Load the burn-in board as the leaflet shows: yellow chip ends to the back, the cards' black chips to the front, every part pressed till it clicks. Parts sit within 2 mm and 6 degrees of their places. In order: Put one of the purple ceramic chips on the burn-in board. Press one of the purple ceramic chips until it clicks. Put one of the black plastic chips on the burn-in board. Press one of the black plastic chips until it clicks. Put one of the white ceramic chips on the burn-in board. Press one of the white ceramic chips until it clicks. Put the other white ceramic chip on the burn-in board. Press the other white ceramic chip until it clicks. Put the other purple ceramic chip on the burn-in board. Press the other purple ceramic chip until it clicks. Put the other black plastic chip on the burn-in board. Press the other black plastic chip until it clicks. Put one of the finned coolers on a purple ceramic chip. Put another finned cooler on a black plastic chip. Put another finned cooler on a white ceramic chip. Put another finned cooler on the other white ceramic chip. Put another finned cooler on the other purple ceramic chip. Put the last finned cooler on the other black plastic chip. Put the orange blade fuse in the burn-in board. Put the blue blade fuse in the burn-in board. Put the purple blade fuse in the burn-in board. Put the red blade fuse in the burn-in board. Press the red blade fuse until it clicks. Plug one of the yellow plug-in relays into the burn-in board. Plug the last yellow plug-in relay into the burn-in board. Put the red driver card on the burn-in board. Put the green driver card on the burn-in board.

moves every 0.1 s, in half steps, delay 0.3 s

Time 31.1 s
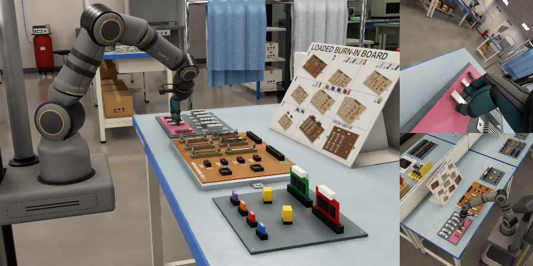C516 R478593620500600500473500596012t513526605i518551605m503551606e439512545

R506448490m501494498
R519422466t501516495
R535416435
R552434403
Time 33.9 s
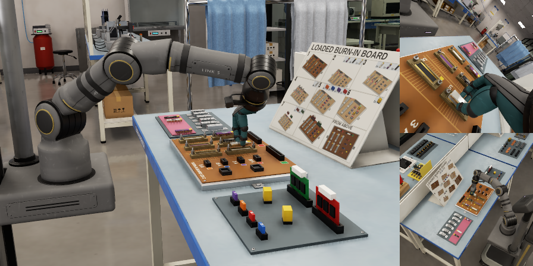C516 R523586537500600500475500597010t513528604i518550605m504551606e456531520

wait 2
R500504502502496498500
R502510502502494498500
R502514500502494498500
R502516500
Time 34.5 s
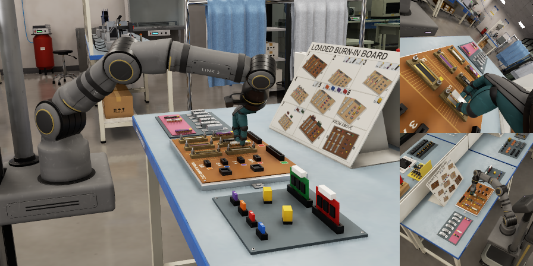C516 R523586537500600500475500597010t514528604i518550605m504551606e456531520

hold
hold
hold
Rt500512496i499492497m500496498
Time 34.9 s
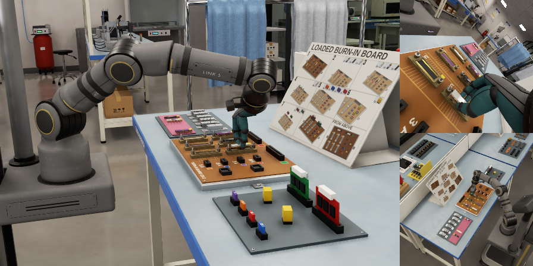C516 R524588538501600501473500596010t514528604i518550605m504550606e456532519

Rt500504499i500497499m500499499
Rt500499500i500501500m500501500
Rt500499500i500502500m500502500
R500502500t500499500i500502500m500503501
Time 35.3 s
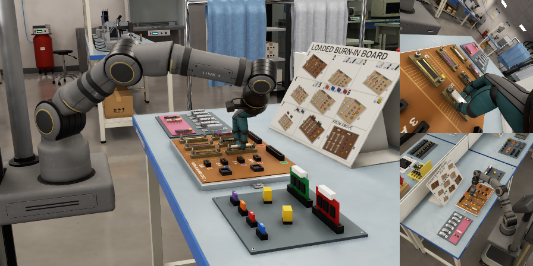C516 R524588538501600501473499596010t514527604i518550605m504550605e456532519

Rt500498500i500503500m500504501
Rt500497500i500504500m500505501
Ri500503500m500506501
Rt500499500i500502500m500506501
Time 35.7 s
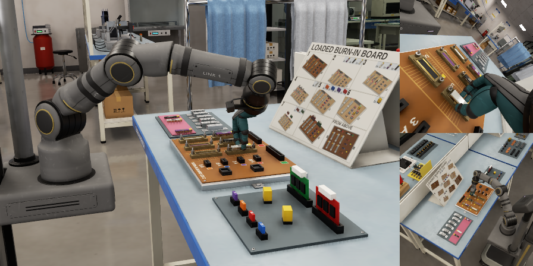C516 R524589537501600501473499596014t514525605i518552605m504551604e456532519

Rm500502500
R500498500t499500500
R500488500m500499500
R500478498i499500500
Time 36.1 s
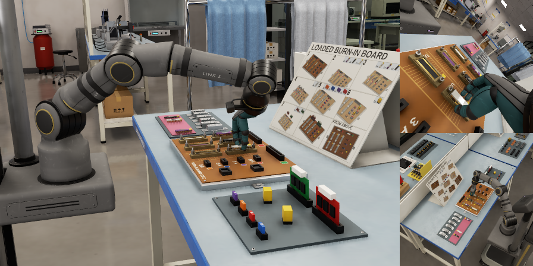C516 R524589538501600501473499596021t514522605i518556605m504557606e456532519

R502476484
R502484470
R501500468
R502514478
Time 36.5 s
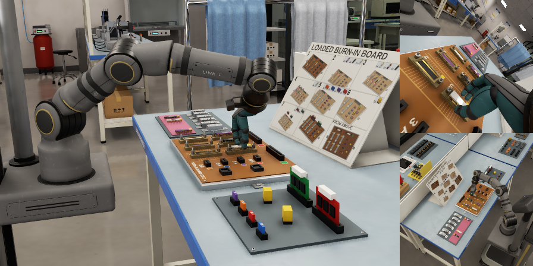C516 R524587537501600501473500596021t513522605i518556605m504556605e456532519

R500520492
R500522498
hold
hold
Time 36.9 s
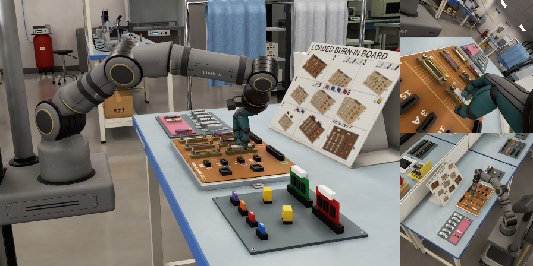C516 R524586533501600501473499596021t513522605i517556605m504556605e456533518

Rm499501501
hold
Ri501502501
Rm500502501
R502512496
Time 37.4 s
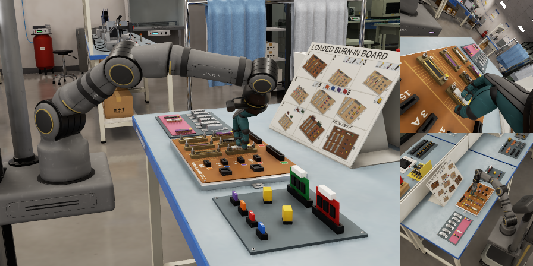C516 R523587534501600502473498596020t513522605i517555605m503555605e457534518

R502498496m500503501
R498482504i501503502
R490468520
R477458550i501501500m500500501
R459464583i500498499m500499500
R448476609
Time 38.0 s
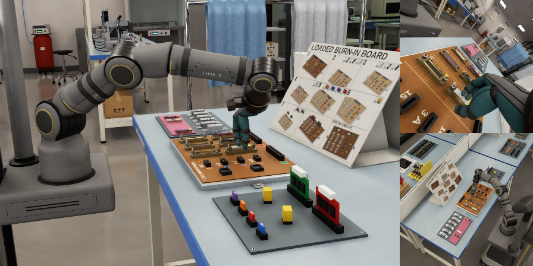C516 R524586534501600501473499596023t513522605i518558606m503557606e456534518

R438488623m500499499
R436496629500502500500
R434498631
R434500633500502502500
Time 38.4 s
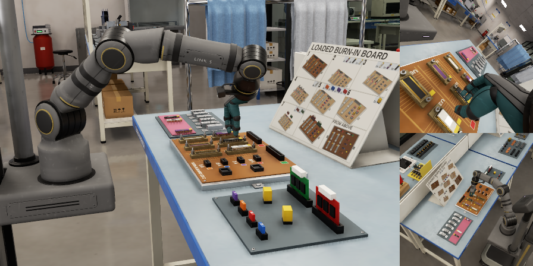C516 R518581546501600501473500596022t513522605i518556606m503557606e451525521

R434500631
R434500633
R434500631
R434500631500502500500
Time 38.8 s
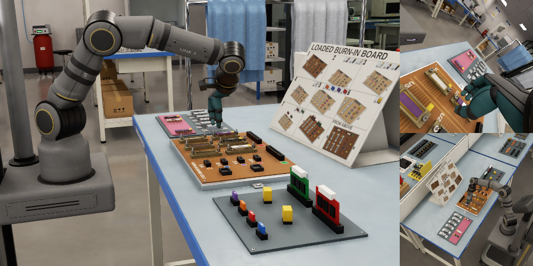C516 R507580567501600500473500596021t513522605i518556605m503556605e443516528

R434500631
R436498631
R436498631
R436498631
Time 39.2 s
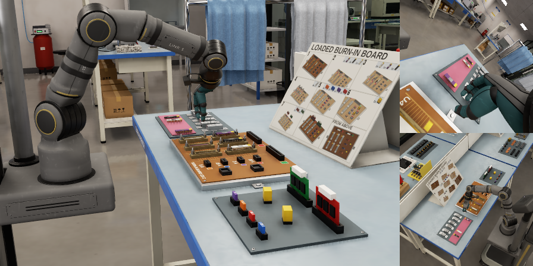C516 R497581588500600500474500597021t513522605i518556605m503556605e437511535

R434498631502502500500
R436506629
R438516625
R448528605
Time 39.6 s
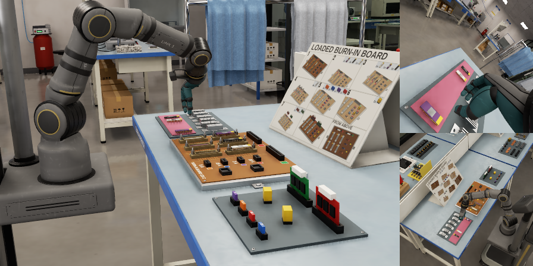C516 R486580609501600499474501597021t513522605i518556605m503556605e435510541

R463538577
R479538544
R490526520
hold
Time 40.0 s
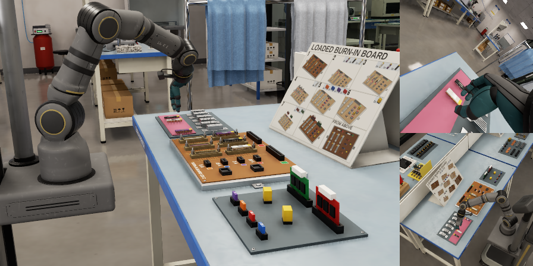C516 R477583628500600500475500597021t513522605i518556605m503556605e437511547

R500504500500500500500
R500500500
hold
hold
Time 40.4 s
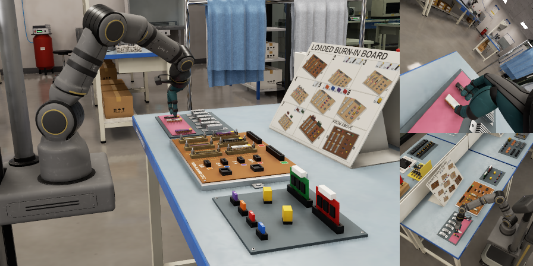C516 R475587632500600500475500597021t513522605i518556605m503556605e439512549

R500510496
R500520494
R500528494
R502528496
R502520496
R500512498
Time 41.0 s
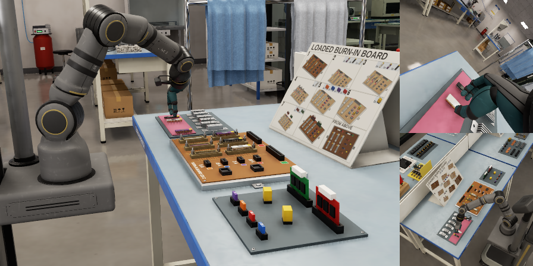C516 R475589632500600500475500597021t513522605i518556605m503556605e440512550

hold
Rt500503500i499497500m500497500
Rt500505500i499494500m500495500
Rt500505500m500495500
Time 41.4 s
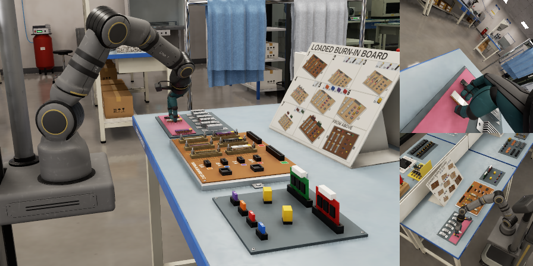C516 R475592631500600500475500597021t513522605i518556605m503556605e441513549

Rt500505500i500494500m500495500
Rt500501500i500499500m500495500
Rt500505499i500497499m500499500
Rt501511496i500493497m500498498
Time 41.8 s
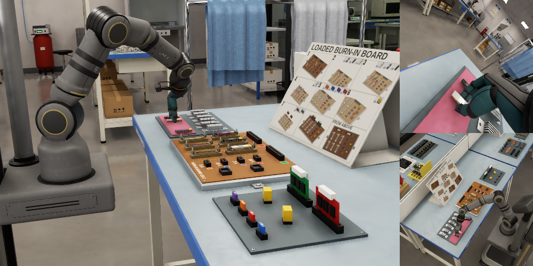C516 R475593631500600500475500597014t513526605i517552606m503552605e441513550

Rt502517494i500489496m500497497
R502496496t502517494m500495497
R504476488i499489496
R508456472
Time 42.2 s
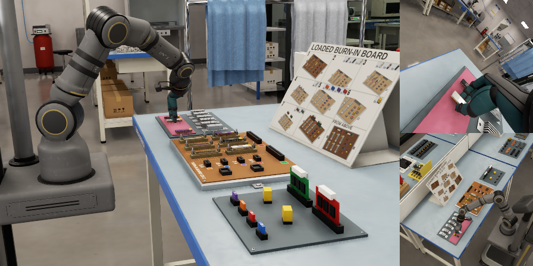C516 R475593631500600500475500597012t513526605i518550606m503551606e441513550

R517444436
R526446400
R534462369
R538478355500500502500
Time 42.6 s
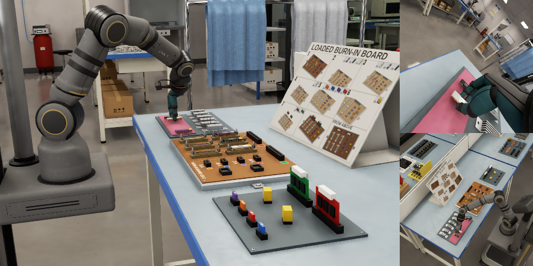C516 R475590630500600500475500597010t513527604i518550605m503551605e440512549

R539490349
R539496347
R539498345
R539500345
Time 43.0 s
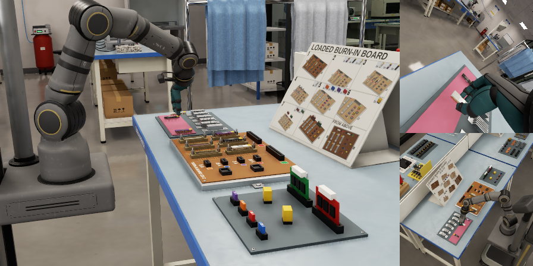C516 R480583613501600500475500597010t513527604i518550605m503551605e431508543

R537504347
R536510355e511508460
R530518379
R523522412
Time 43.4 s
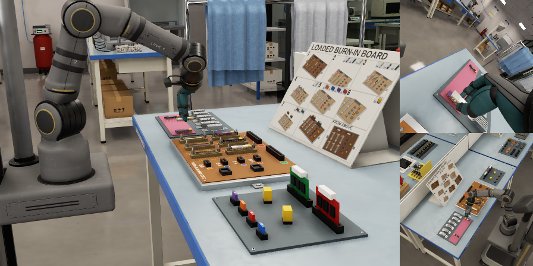C516 R486582589500600501476499597010t513527604i518550605m503551605e427507539

R513518448
hold
R504504490
hold
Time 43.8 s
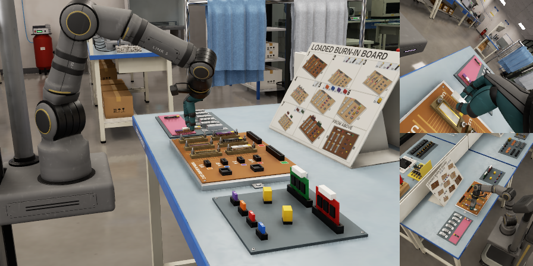C516 R491585569500600501476499597010t513527604i518550605m503551605e429508533

hold
hold
hold
R500504500498500502500
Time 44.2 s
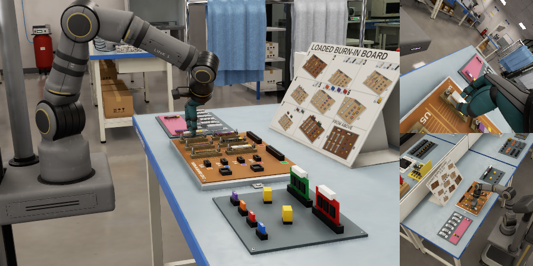C516 R492586566500600500475500597010t513527604i518550605m503551605e430509532

R500510500
R500514500t500516495i499488496
R500516498
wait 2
R502502500
